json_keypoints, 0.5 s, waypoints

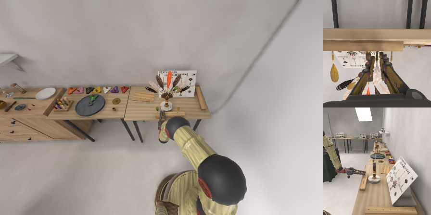R 653 303 60, 97 20 -17, -21 98 -5, 16. Base. Camera 52 209 938, 61 11 -79, 17 -98 0
{"arm": {"points": [537.4, 279.9, 80.7, 657.0, 285.9, 60.9, 649.5, 321.0, 59.1]}, "base": [0.0, 0.0, 0.000]}

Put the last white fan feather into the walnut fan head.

{"arm": {"points": [540.4, 279.8, 81.2, 658.2, 293.6, 60.8, 654.1, 313.2, 59.8]}}
